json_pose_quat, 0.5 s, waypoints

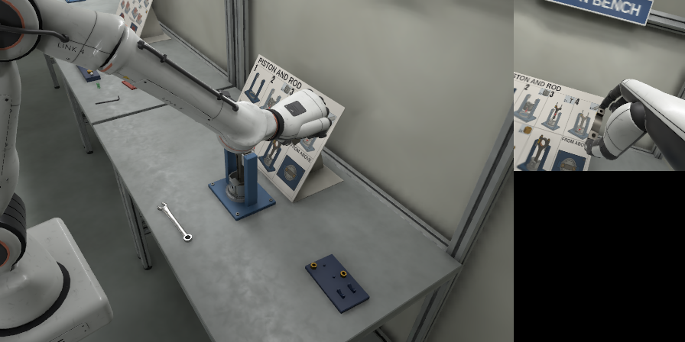R 754 -29 240, 52 32 -79, 86 -19 48, 52, tips 21 16 177, 21 115 178, 9 64 89, -15 61 79, -31 59 72. Base. Camera 127 -633 778, 49 62 -62, 78 -62 0
{"arm": {"position": [0.754, -0.029, 0.240], "rotation": [0.057, 0.704, 0.634, 0.316], "gripper": 0.052, "thumb": [0.021, 0.016, 0.177], "index": [0.021, 0.115, 0.178], "middle": [0.009, 0.064, 0.089], "ring": [-0.015, 0.061, 0.079], "little": [-0.031, 0.059, 0.072]}, "base": [0.000, 0.000, 0.000]}

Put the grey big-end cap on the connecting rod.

{"arm": {"position": [0.715, 0.031, 0.271], "rotation": [-0.063, 0.518, 0.813, 0.258], "gripper": 0.037, "thumb": [0.023, 0.045, 0.173], "index": [0.024, 0.085, 0.173], "ring": [-0.014, 0.060, 0.080], "little": [-0.030, 0.059, 0.072]}}
